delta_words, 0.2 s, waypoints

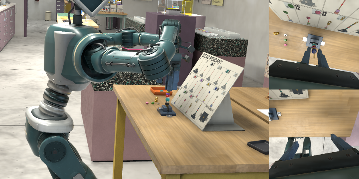R 142 329 1519, 0 100 -1, 40 -1 -92, 110. L 180 413 1808, 0 100 0, 19 0 -98, 24. Base. Camera 1383, 1 23 97, 100 -6 0

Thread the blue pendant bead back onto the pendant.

R right 0 L open 4 B500500500
